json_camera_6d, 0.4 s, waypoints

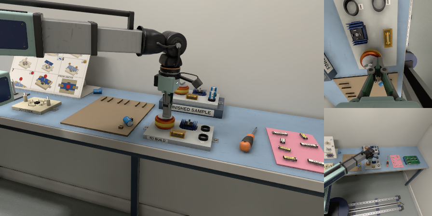R 17 17 785, -6 92 38, -36 34 -87, 0. Base. Camera 388, 6 -92 -38
{"arm": {"position": [0.017, 0.017, 0.785], "rotation": [0.931, 0.187, -0.314, -0.361, 0.335, -0.870], "gripper": 0.000}, "base": [0.000, 0.000, 0.000]}

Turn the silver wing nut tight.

{"arm": {"position": [-0.009, 0.005, 0.810], "rotation": [0.950, 0.166, -0.263, -0.306, 0.345, -0.887], "gripper": 0.000}, "base": [0.000, 0.000, 0.000]}
